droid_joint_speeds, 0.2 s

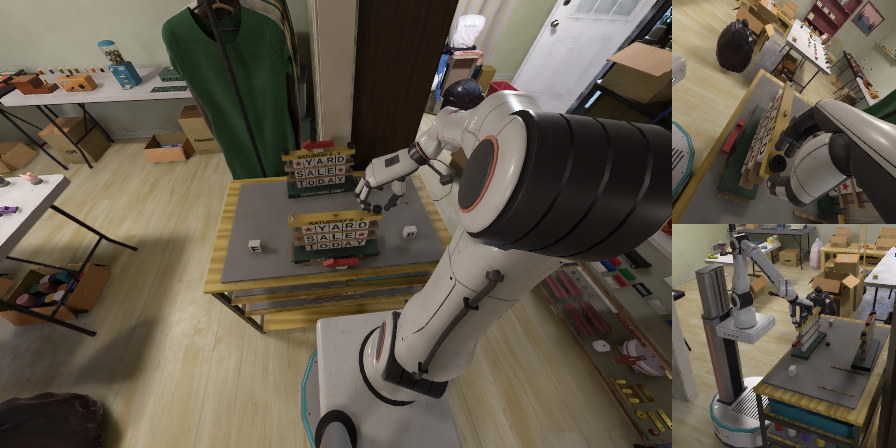R joints 23 5 114 12 89 -145, 480 -38 254, 1 0 -100, 16 99 0, 40, tips 21 35 176, 33 97 178, 9 97 178, -14 57 94, -30 56 84. Torso joints 540. Base. Head -6 53. Camera 16 148 798, 60 -6 -80, -11 -99 0

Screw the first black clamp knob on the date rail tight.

[0.00, 0.00, 0.00, 0.00, 0.00, 0.00, 0.70, 0.000, 0.000, 0.000, 0.000, 0.000, 0.000, 0.000, 0.000, 0.000, 0.000, 0.000, 0.000, 0.000, 0.000, 0.000, 0.000, 0.000, 0.000, 0.00, 0.00, 0.00]
